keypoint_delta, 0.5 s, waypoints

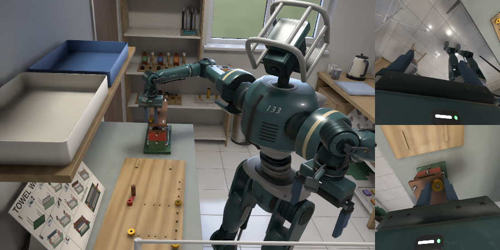R -148 691 1358, 0 100 0, -100 0 -3, 32. L 322 517 555, 0 100 0, -53 0 85, 110. Base. Camera 887, 2 47 88, 100 -4 0

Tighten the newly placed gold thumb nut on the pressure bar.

R500500500457500516543500483 L500500500
